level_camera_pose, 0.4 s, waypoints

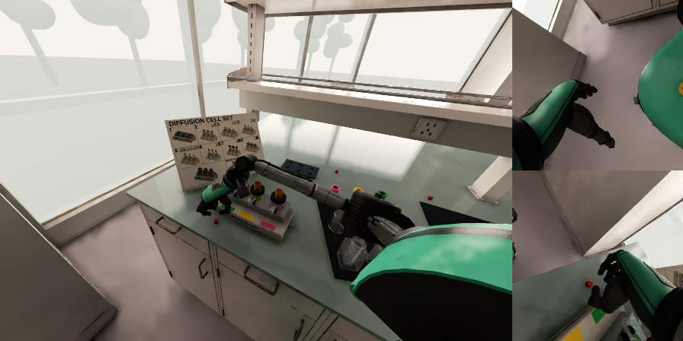R -114 452 406, 0 100 0, -99 0 -14, 13, tips 17 27 106, 18 67 108, 6 43 74, -10 40 66, -21 39 60. L -311 921 -183, -7 98 -20, 47 -14 -87, 96, tips 15 12 123, 21 -106 124, 4 -106 125, -13 -107 122, -28 -104 102. Base. Head -32 28. Camera 1340, 3 54 84, 100 -5 0
R471613352500600500401500486013t500500500i500500500m500500500r500500500l500500500 L422730204493598480547486413096t500500500i500500500m500500500r500500500l500500500 B500500500 E500500

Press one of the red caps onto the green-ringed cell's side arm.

R471620352500600500401500486013t500501500i500500499m500500499r500500499l500500499
